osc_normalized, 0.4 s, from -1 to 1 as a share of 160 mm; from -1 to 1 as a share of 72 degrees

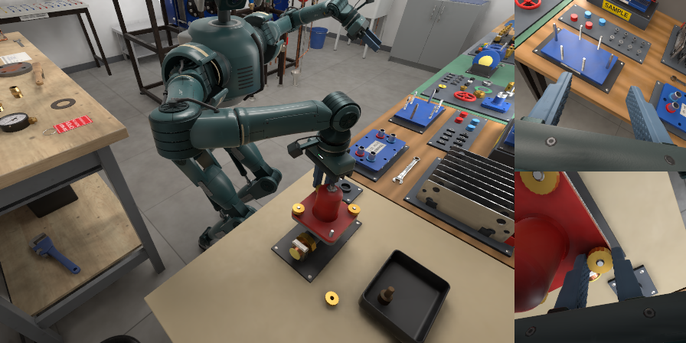R 458 -298 895, 1 1 -100, -79 61 0, 26. L 464 382 1047, 84 0 -55, 0 -100 -1, 60. Base. Camera 503 -777 1354, -31 67 -67, 90 43 1

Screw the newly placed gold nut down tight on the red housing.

[0.000, 0.000, 0.000, 0.001, 0.002, 0.000, 0.26, 0.000, 0.000, 0.000, 0.000, 0.000, 0.000, -0.10, 0.000, 0.000, 0.000]
